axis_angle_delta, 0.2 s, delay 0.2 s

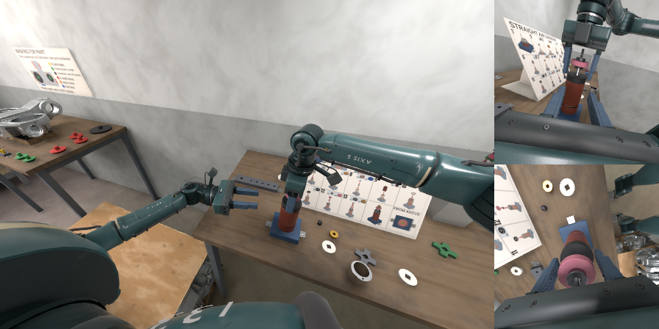R 477 7 164, 0 0 -100, -100 9 0, 66. L 451 121 151, 21 -98 -1, -98 -21 0, 42. Base. Camera 111 28 557, 75 26 -61, 33 -95 0

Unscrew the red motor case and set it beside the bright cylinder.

right position: 0.0 0.0 0.0; rotation: 0.00 0.00 1.00 23.2; gripper: 2.6
